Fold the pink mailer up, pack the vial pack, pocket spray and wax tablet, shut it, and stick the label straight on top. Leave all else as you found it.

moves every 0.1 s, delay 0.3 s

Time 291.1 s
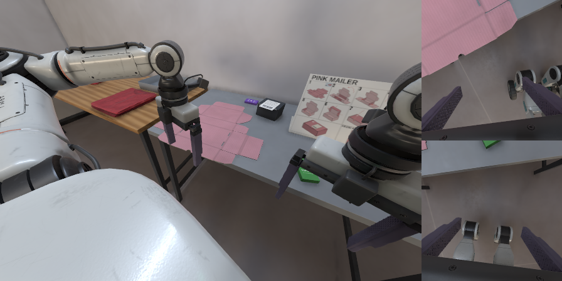C540 R555578279500600500570500429128e603520222 L479580330500600500571500429128e405520321 E545540

hold
R500497500 L500497500
R500490500e500491500 L500490500e500490500
R500483500e500482500 L500483500e500483500
R500481500e500480500 L500481500e500481500
R500485500e500484500 L500485500e500484500
R500492500e500491500 L500492500e500491501
Le500499501
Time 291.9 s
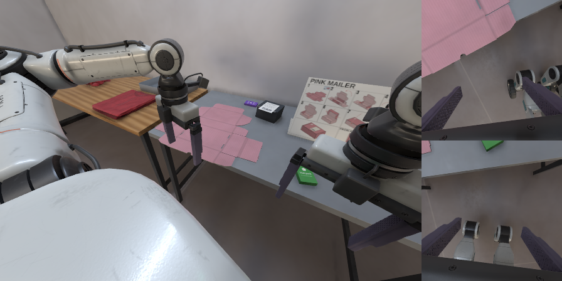C540 R555577279500600500570500429128e603520222 L479579330500600500571500429128e405520321 E545540

hold
hold
hold
hold
R500500501
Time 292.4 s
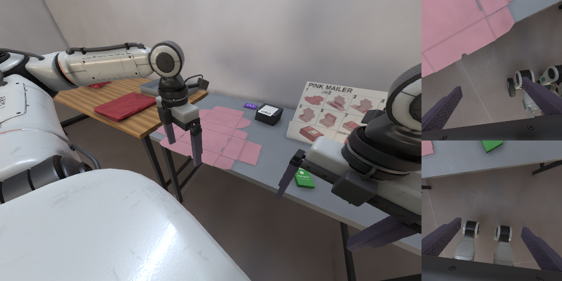C540 R555578279500600500570500429128e603520222 L479580330500600500571500429128e405520321 E545540

R500501504502499500500
R501502509504497500500
R502504515507496499500e501499498
R503504521509494498500e501498498
R504504526511492498500e501499498
R504504530513490497500e501499498
R504502535516488496500e502500497
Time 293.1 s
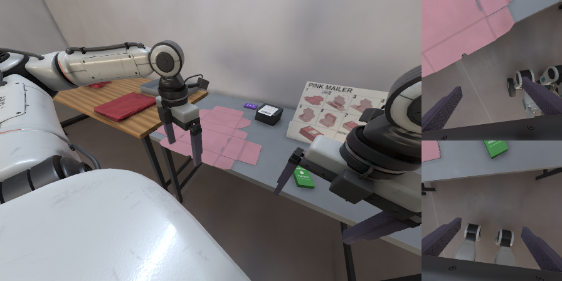C540 R555579283500600506573504432128e603520222 L479580330500600500571500429128e405520321 E545540

R504500539518485495500e503500496
R504498541520482493500e503499495
R502494542521480491500e503499495
R499489543523477489500e503502496
R495484542524474486500e503502496
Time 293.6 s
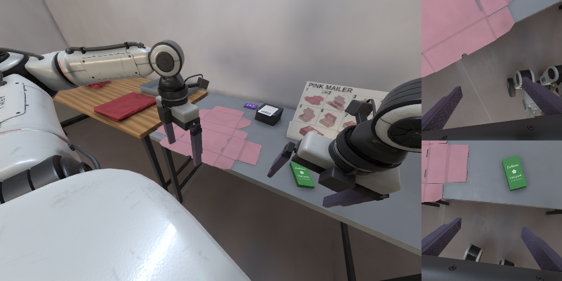C540 R557581301503595532586514452128e603520221 L479580330500600500571500429128e405520321 E545540

R490481538524471484500e503499495
R483478533525468481500e503498494
R477474526527466479500e504500493
R469471518528464476500e504500493
R463469508529462473500e504498492
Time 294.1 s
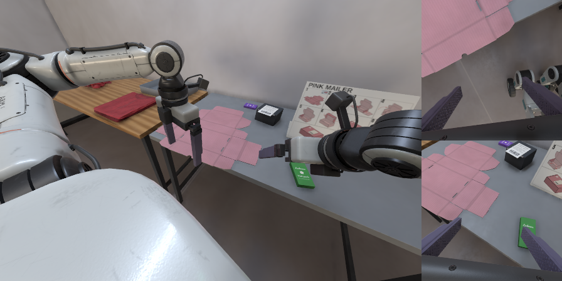C540 R556575324497573569600503501128e605520219 L479580330500600500571500429128e405520321 E545540

R457469496530460471500e505499490
R454470483532459468500
R452472470534458466500
R453476458536458464500
R457484448539457462500
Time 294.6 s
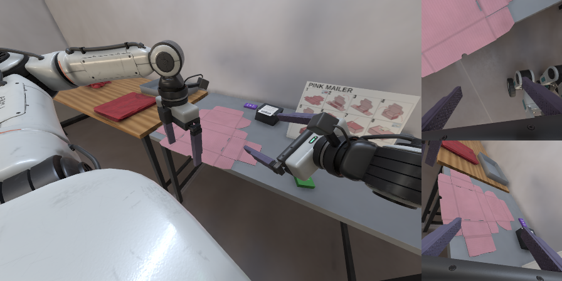C540 R538559331466537586566444550128e606518215 L479580330500600500571500429128e405520321 E545540

R465493440540457462500
R475503435540458462500
R486514434539459463500
R498524436537459463500
R511532441534459464500
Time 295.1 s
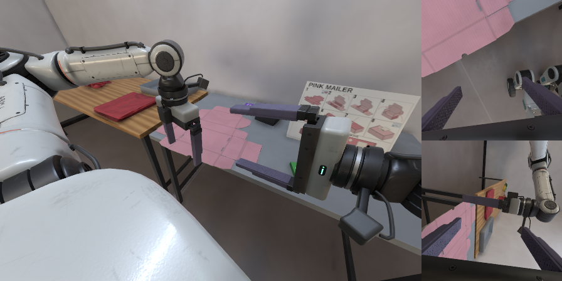C540 R514548306423524560475403507128e610516207 L479579330500600500571500429128e405520321 E545540

R523537447531460465500
R534538453527462466500
R543537460523463467500
R550534467518465468500
R554529473514468470500e501497489
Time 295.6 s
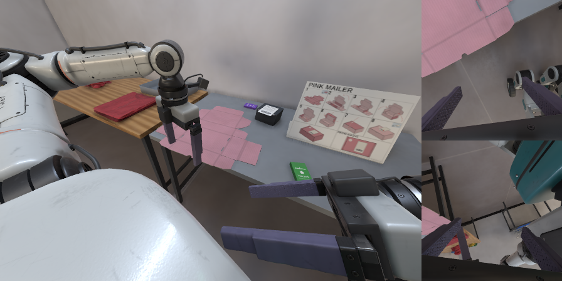C540 R516563273419555521454462420128e612514197 L479579330500600500571500429128e405520321 E545540

R555523478511471472500e501499490
R554517483508475474500e501498491
R552511486505478476500e500497493
R548507489503481479500
R542503491502484482500
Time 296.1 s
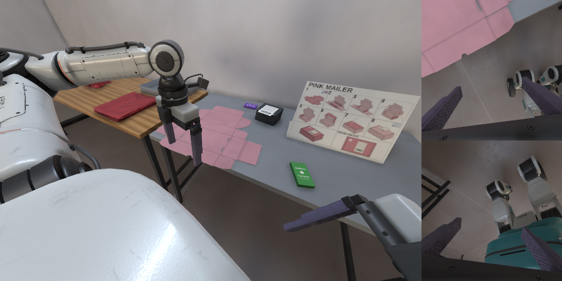C540 R543580255455589504507508401128e613513189 L479579330500600500571500429128e405520321 E545540

R535500493501487485500
R528499495500490487500e500499498
R521499496500493490500e501501497
R514499497500496494500e500500498
R507499499
